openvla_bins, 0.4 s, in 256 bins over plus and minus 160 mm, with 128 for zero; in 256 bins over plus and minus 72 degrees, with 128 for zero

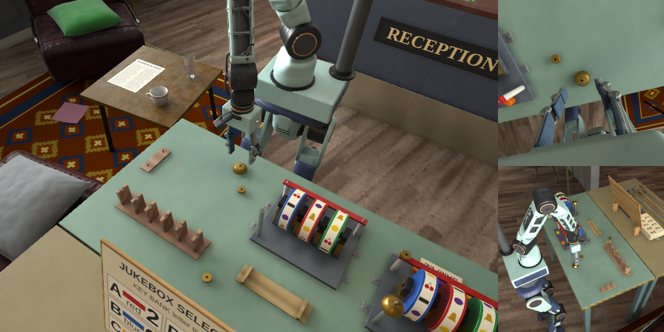R -23 -43 1047, -3 65 76, -84 -42 34, 66. Base. Camera 855, 5 -65 -76

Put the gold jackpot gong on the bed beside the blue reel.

124 137 142 128 128 128 122 128 128 128
